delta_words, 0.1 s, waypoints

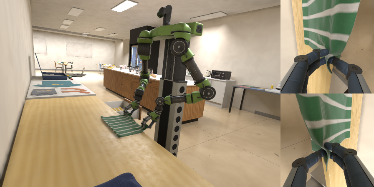R -101 485 1343, -68 59 -43, -50 -81 -31, 0, tips 0 -7 143, 12 1 145, -12 1 145. L 63 486 1084, -68 59 -43, 50 81 31, 0, tips 0 4 142, 12 -5 144, -12 -5 144. Base. Camera 1309, 2 21 98, 100 -7 0

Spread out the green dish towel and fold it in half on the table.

R right 3 away 2 tipaway 0t500522486i500482489m500481489 L right 2 away 1 tipaway 0t500481489i500515492m500516492 B500500500
